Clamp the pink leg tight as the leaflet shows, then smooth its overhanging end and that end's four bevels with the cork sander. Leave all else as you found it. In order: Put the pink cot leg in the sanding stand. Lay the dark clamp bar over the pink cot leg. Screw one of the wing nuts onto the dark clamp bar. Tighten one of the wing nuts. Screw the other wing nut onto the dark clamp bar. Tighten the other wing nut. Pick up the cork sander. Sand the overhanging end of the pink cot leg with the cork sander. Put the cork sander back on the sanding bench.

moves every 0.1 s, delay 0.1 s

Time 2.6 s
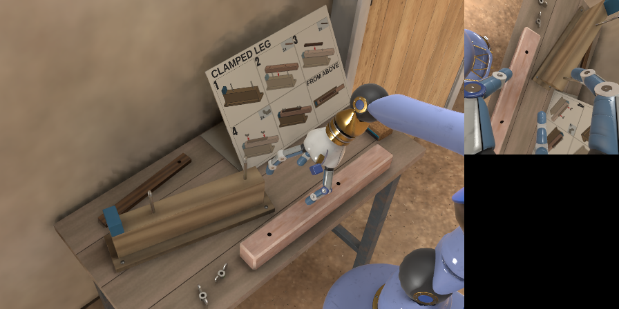C549 R537744444461592497444479580106t500439646i553531647m447531647e618673387

R529539526503496470500
R523538521503497475500
R515532513502498483500
R508525507501499490500
R503516503
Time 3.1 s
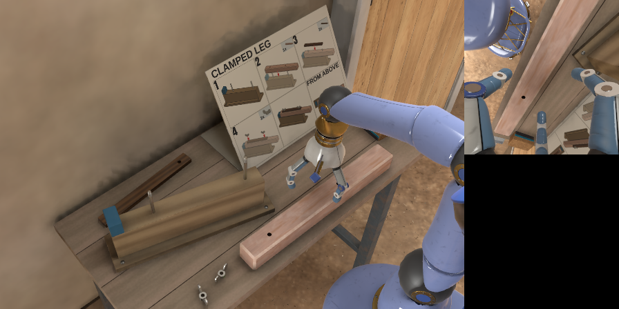C549 R550762453499600499435500576106t500439646i553531647m447531647e598671394

R500509501
R500504500
hold
hold
hold
R500503500
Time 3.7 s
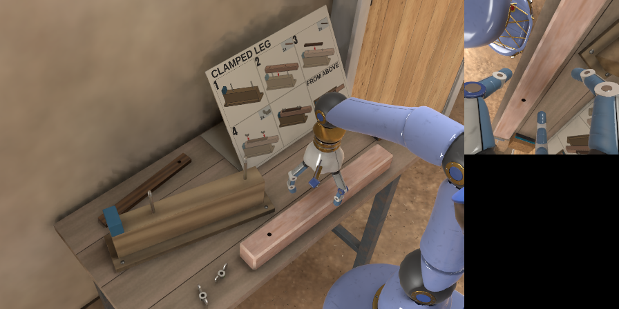C549 R550764454499600500435500576106t500439646i553531647m447531647e597671394

R501507501
R501513501500499499500
R501517501
R501520501
R501521501t500504500i498499500m502499500
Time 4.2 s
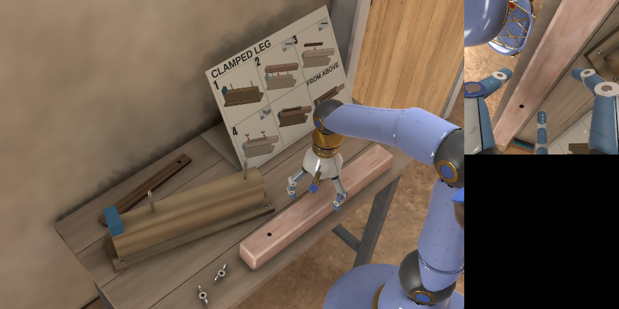C549 R551772454501600500435501576106t500439646i553531647m447531647e592671396

R501520501t500506500i496498500m504498500
R500518500i496498500m504498500
R500513500i496497500m504498500
R500507500i497498500m503498500
R500503500t500501500
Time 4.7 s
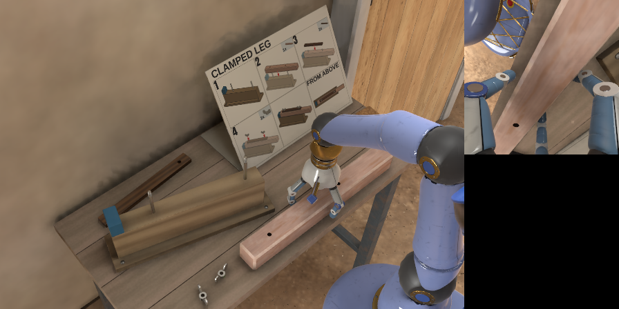C549 R551780454500600500434500576095t500445646i548528647m452528647e588672398

Ri495497500m505497500
Rt500509500i485492499m515491499
Rt500503500i498499500m502499500
Rt500506500i497498500m502498500
Rt500509500i496497500
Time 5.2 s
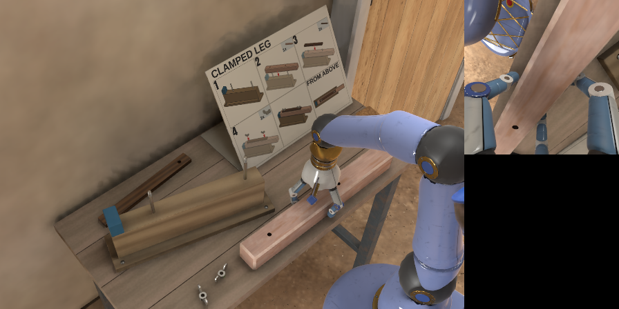C549 R551781454500600500434500576080t500451646i541524647m459524647e587672398

Rt500512500i490494500m500499500
Rt500501500i493495500m501500500
Rt500514497i484489495m520489495
Rt500529491i469480485m536479486
Rt500539485i461474476m541475478
